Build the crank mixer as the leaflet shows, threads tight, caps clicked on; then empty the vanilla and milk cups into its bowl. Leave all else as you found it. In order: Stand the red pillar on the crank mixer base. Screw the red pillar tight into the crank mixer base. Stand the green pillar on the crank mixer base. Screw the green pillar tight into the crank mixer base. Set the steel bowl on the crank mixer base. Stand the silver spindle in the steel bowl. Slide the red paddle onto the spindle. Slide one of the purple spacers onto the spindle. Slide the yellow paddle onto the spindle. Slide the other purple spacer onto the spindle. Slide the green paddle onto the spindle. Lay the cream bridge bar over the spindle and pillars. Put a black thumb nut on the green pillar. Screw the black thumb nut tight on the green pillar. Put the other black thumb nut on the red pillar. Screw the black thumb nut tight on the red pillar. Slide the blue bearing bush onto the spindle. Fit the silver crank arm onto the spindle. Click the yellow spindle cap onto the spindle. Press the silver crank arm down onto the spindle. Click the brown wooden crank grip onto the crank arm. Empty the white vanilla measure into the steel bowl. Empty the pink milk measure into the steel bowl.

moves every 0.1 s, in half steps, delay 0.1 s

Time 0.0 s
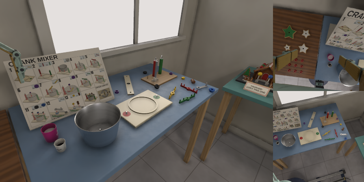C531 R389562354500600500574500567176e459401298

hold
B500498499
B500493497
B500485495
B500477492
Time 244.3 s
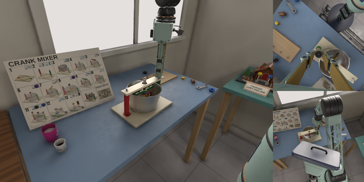C531 R536578438500600500479500402041e577393392

R500500500500416500500
R500500500500416500500
R500500500500418500500
R500500500500418500500
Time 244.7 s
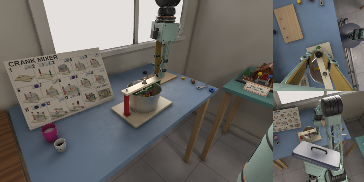C531 R536578438500600500547500412041e577393393

R500500500500416500500
R500500500500416500500
R500500500500418500500
R500500500500418500500
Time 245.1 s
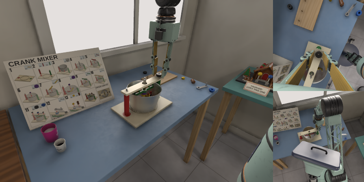C531 R536578438500600500590500457041e577393393

R501502502502418499500
R501502502502418499500
R500500500499416498500
R502498499499424498500
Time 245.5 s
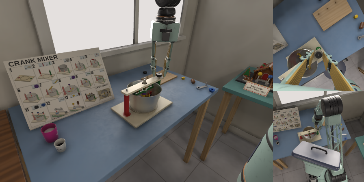C531 R536578438500600500600500509041e577393393

R500500500500456500500
R499500498500486500500
hold
R500500500500500500478
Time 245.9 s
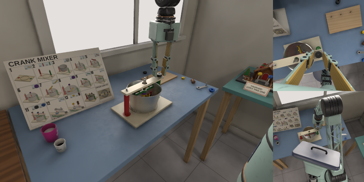C531 R536578438500600500593500537041e577393393

hold
hold
hold
hold
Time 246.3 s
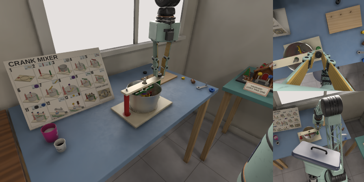C531 R536578438500600500593500537029e577393393

hold
R500500500500508500500
R500500500500538500500
R500500500500568500500
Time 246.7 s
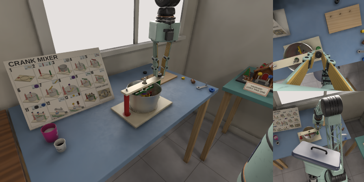C531 R536578438500600500595500531029e576393393

R500500500500582500500
R500500500500582500500
R500500500501582502500
R500500500501584502500
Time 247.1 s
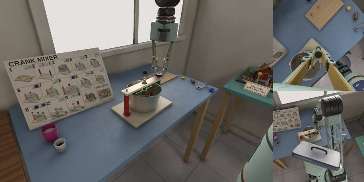C531 R536578438500600500596500473029e576393393

R500500500500584500500
R498500501500582500500
R500500500500582500500
R498500501500582500500
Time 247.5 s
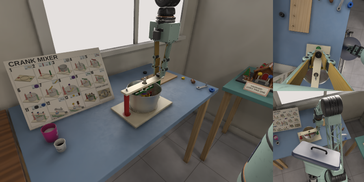C531 R536578438500600500556500417029e577393393

R498500501500584500500
R498500501500580500500
R500500500500482500500
hold
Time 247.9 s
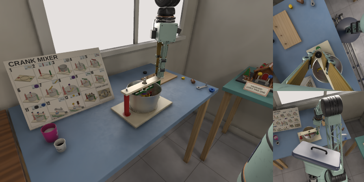C531 R536578438501600500515499401030e576393393

hold
hold
hold
R500500500500506500500
R500500500500516500500
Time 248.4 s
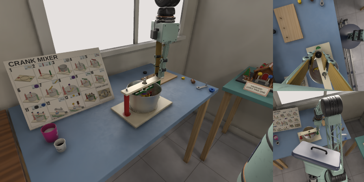C531 R536578438500600500535500406029e576393393

R500500500500522500500
R500500500500526500500
R500500500500526500500
R500500500500526500500
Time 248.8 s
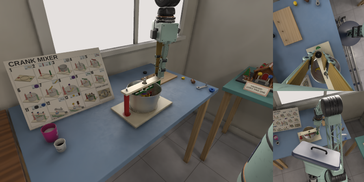C531 R536578438500600500523500403029e576393393

R500500500500518500500
hold
hold
R500500500500506500512
hold
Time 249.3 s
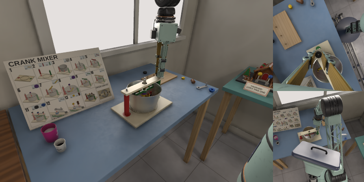C531 R536578438500600500515500401029e576393393

hold
hold
hold
hold
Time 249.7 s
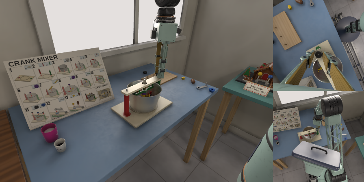C531 R536578438500600500513500401041e576393393

hold
hold
R501482502
R500464507500498500500
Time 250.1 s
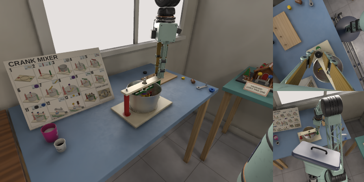C531 R536578438500600500513500401041e576393393

R497460528500490500500
R489472557500478500522
R488486581499460498500
R487492591500444500500
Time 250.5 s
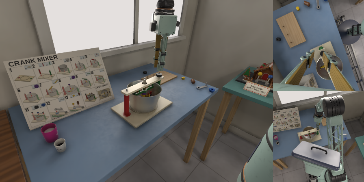C531 R535570449500600499529499404047e580392394

R486502597500436500500
R486508597503434501500
R484512598503434501500
R486514597503434501500
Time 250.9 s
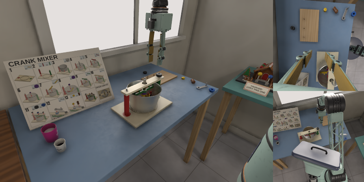C531 R532571469501600498570498429063e578400406

R486518597504434502500
R487520594504436502500
R485522595504436502500
R485526595504434502500
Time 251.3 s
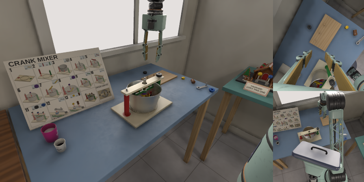C531 R529574487501600498594499465063e576407416

R486532592506434501500
R486534592506434501500
R486540590504436502500
R488544589504436502500
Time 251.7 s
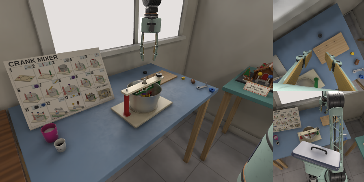C531 R526582509501600498598500519063e572424432

R488552581504436502500
R488556574506438501500
R491564563507448503500
R491564546505460504500
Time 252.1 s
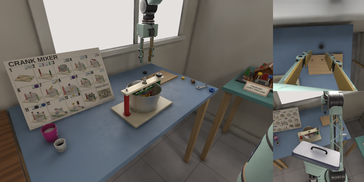C531 R524592524501600498582500557063e570436441

R496554527504476502500
R498542511506490501500
R498524501
R498514501
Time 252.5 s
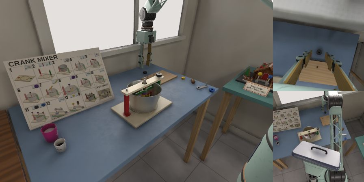C531 R523603529500600499572500569063e568446448

R498506501
R499504498
hold
hold
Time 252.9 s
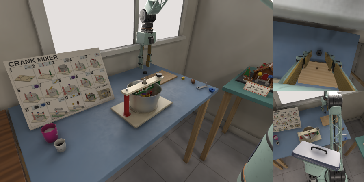C531 R523604529500600500573500569063e568446448

hold
R506520498
R511540498500502500500
R509550499
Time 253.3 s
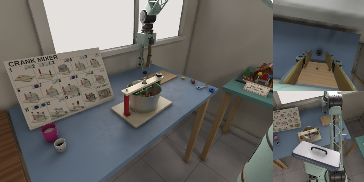C531 R524608529500600500573500568063e568448449

R502544499
R500530500
R500518500
hold
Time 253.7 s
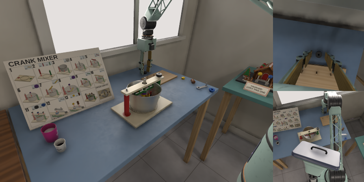C531 R524614528500600500573500568063e567452451

R500502500
hold
R500500500500500500460
R500502500500500500460
R500502500500500500460
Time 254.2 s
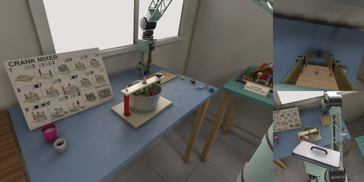C531 R524615528500600500573500568063e567452451

R500500500500500500460
R500500500500500500470
hold
hold
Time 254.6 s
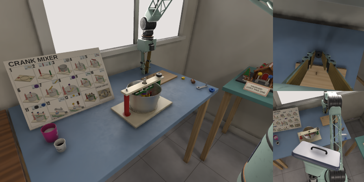C531 R524615528500600500573500568031e567452451

hold
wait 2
R499476498500498500500
R497448492500494500500
R492420469500476500500
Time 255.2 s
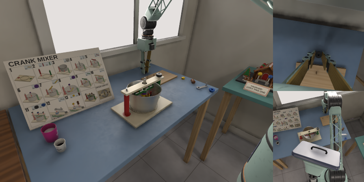C531 R524612528500600501573500569031e567451450

R487412447499456498500
R484416427498438497500
R482428416496426498500
R480442410496422498500
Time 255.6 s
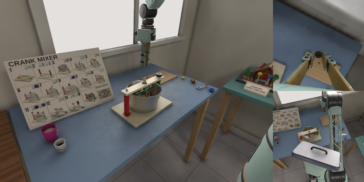C531 R521593514500600502537498593031e568431436

R479446404496422498500
R478452400496422498500
R477458398496420498500
R476462396494420499500
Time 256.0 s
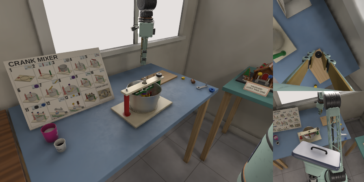C531 R517583496499600502487498599031e567420425

R479464397494422499500
R478468395496422498500
R477470394496420498500
R476474392496420498500
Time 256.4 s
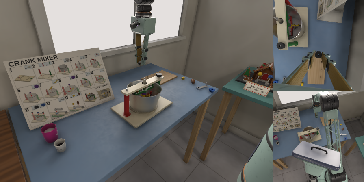C531 R512576473499600502434498575031e566409410

R477478394496420498500
R477478394494422499500
R476480392494422499500
R476484392496420498500
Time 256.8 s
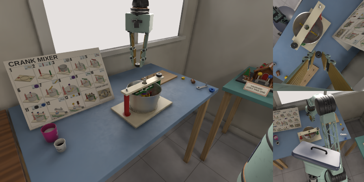C531 R507571451500600502404499526031e565400396

R475486390496420498500
R475488390496420498500
R476490389496422500500
R475494390496422500500
